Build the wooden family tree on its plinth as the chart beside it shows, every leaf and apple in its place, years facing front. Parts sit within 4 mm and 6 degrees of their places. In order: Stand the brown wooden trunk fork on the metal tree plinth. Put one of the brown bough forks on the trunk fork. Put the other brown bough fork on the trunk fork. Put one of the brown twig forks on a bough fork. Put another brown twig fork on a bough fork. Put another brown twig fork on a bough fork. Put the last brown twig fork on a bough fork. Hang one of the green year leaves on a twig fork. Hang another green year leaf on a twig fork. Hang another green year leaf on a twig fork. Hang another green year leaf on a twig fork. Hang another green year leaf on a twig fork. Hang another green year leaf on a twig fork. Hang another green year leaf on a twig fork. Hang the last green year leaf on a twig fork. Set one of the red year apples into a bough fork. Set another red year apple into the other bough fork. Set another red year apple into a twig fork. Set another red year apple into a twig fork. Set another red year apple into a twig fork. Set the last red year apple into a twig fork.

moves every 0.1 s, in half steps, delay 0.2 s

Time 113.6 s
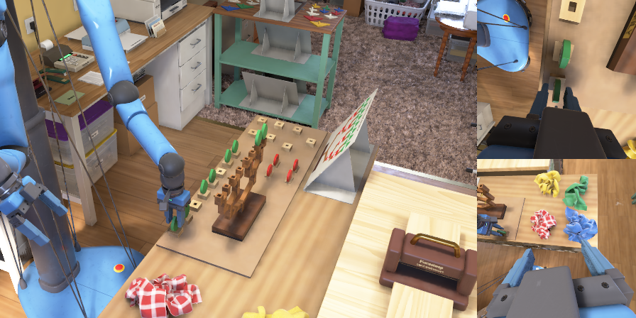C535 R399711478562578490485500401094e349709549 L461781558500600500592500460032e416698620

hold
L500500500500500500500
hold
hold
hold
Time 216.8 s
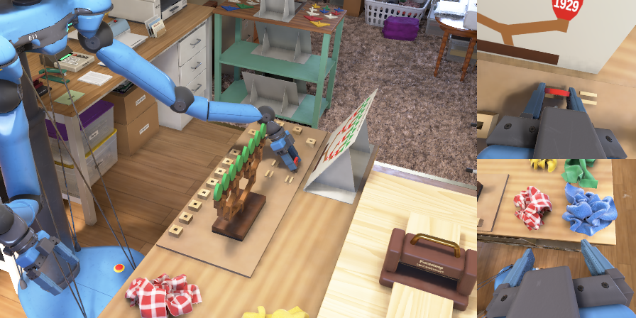C535 R399756478562578490485500401094e349754549 L568785649555580476460499408044e455727660

L404482513
L400484505500500500500
L404482493
L413480469
L420480445
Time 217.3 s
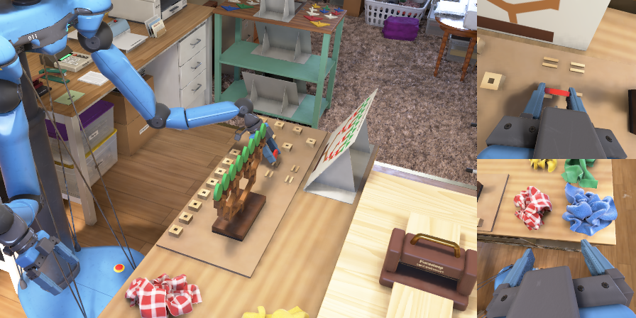C535 R399755478562578490485500401094e349754549 L541779651555580476460500408044e430745659

L428480430
L438478422
L445478418
L447478414
L453478412
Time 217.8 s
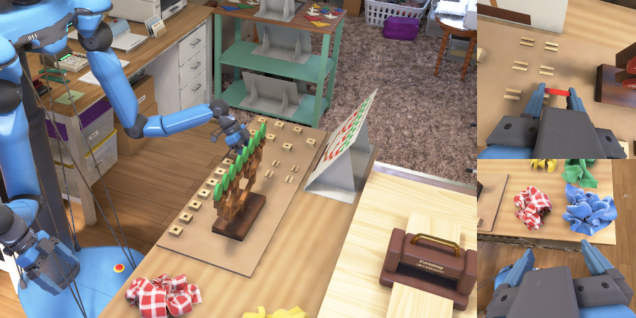C535 R399756478562578490485500401094e349754549 L523774634555580476460500408044e414751654

L455480411
L457480411
L459478409
L461478409
L463478409
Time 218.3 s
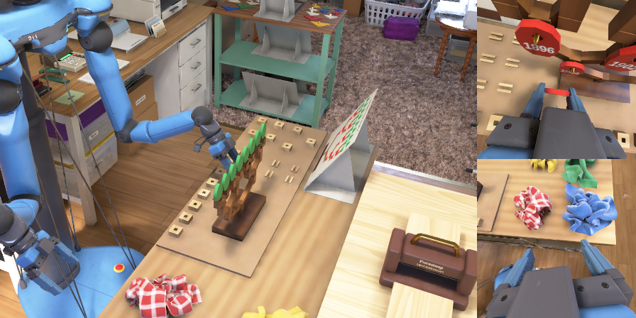C535 R399756478562578490485500401094e349754549 L510768609555580476460500408044e409752649

L465480409
L465480407
L465478407
L465478407
L467480407
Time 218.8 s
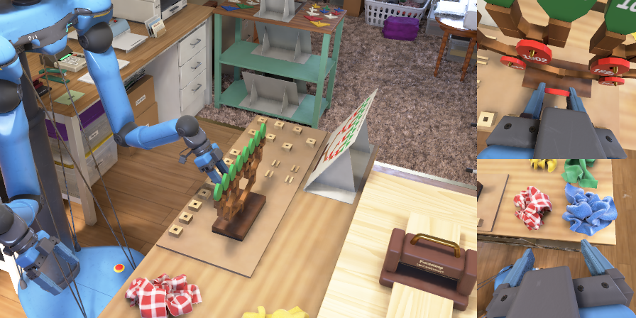C535 R399756478562578490485500401094e349754549 L500762583555580476460500408044e411750640

L469480405
L469480409
L471480415
L478484433
L483490453
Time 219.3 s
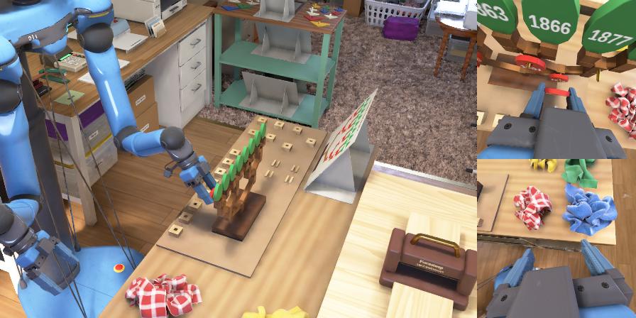C535 R399756478562578490485500401094e349754549 L491756558555580476460500408044e414745626

L491494476
hold
hold
hold
hold
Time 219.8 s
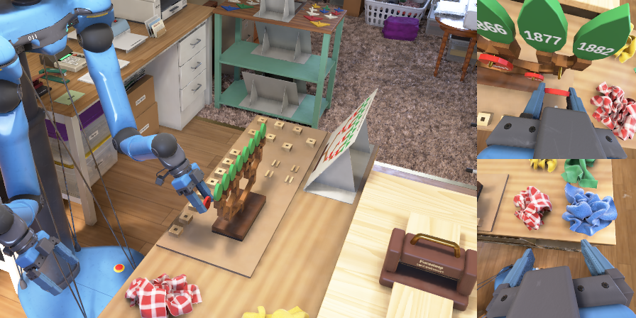C535 R399756478562578490485500401094e349754549 L488754549555580476460500408044e415743622

hold
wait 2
L506488500
L514478498502502500500
L518482495
L518492493
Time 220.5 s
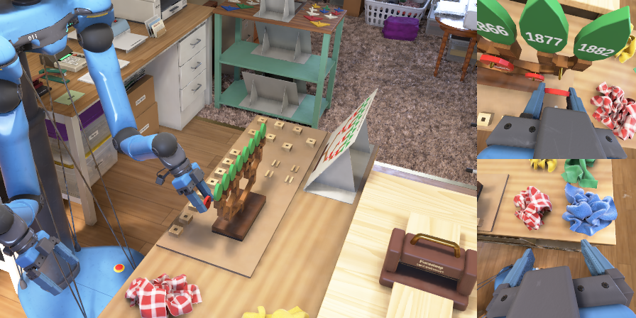C535 R399756478562578490485500401094e349754549 L489752549555580476459500409044e416742620

L516496493
L516498493
L514502494
L512502496
hold
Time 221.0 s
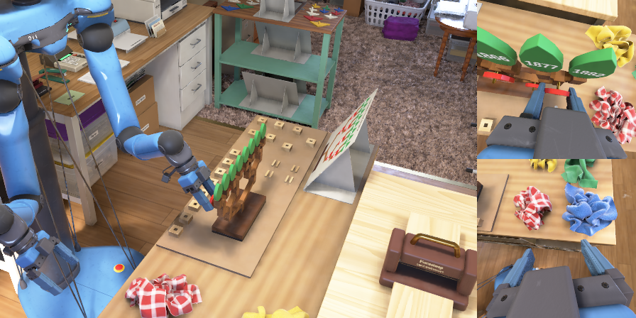C535 R399756478562578490485500401094e349754549 L494751547555580476459501409044e419740618

hold
L500500500
hold
L500500500500500500520
hold
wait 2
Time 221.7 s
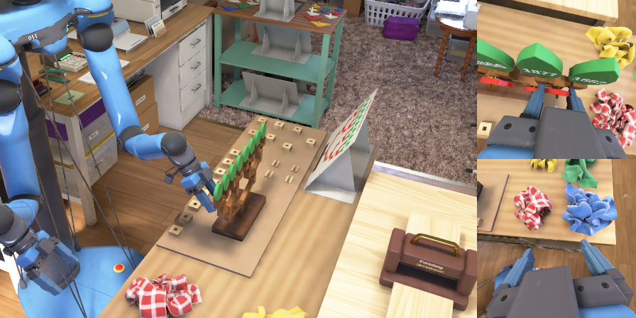C535 R399756478562578490485500401094e349754549 L495751546555580476459500409044e420740618

hold
hold
L498498502
L484490507
L470480513500500498529
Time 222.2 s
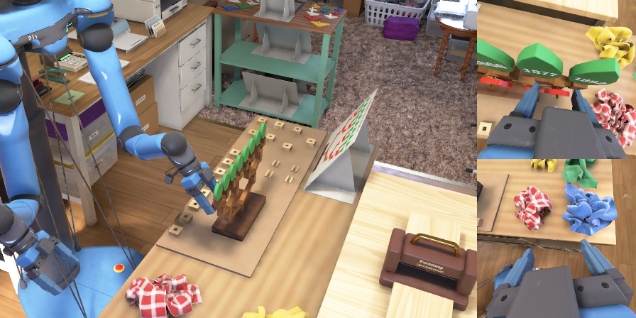C535 R399756478562578490485500401094e349754549 L495751546555580476459500409064e420740618

L461470523496506496500
L457466531494512492500
L459464537492516486500
L463462541491520484500
L467464539491522484500
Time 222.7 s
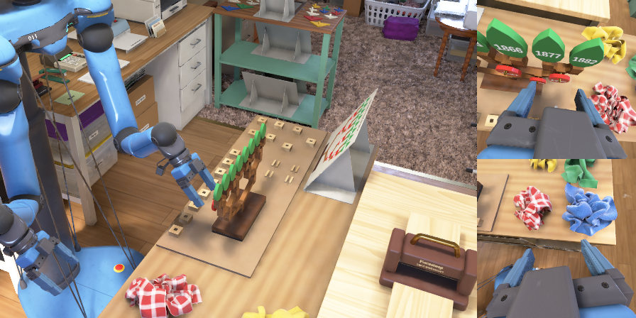C535 R399756478562578491485500401094e349754549 L486744552557576470454500411092e413745625

L469468535490520486500
L475474527492514490500
L483482519494510492500
R500500500 L492492508
L498498502
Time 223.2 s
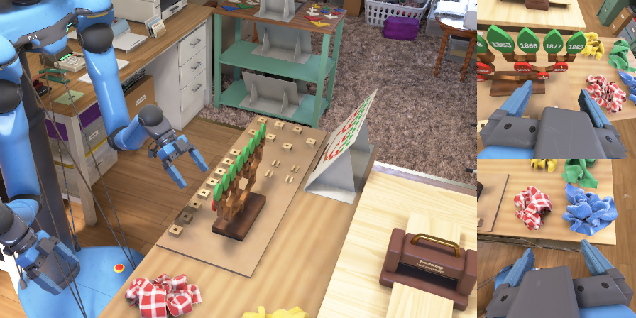C535 R399756478562578490485500401094e349754549 L477736562560565454439500421093e405751637

hold
hold
hold
hold
hold
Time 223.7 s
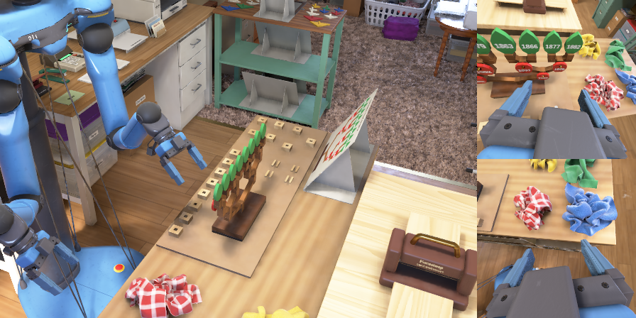C535 R399756478562578490485500401094e349754549 L476735562560564453438500422093e405751637

hold
hold
hold
hold
hold
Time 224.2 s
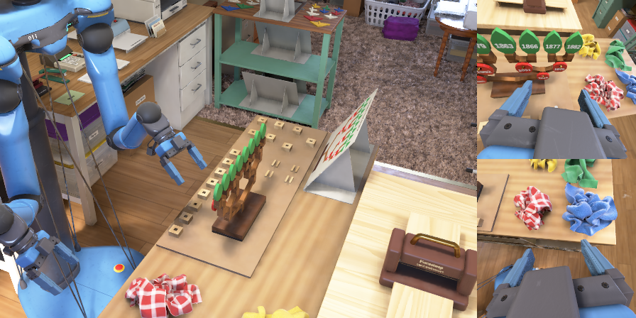C535 R399756478562578490485500401094e349754549 L476735562560564453438500422093e405751637

done
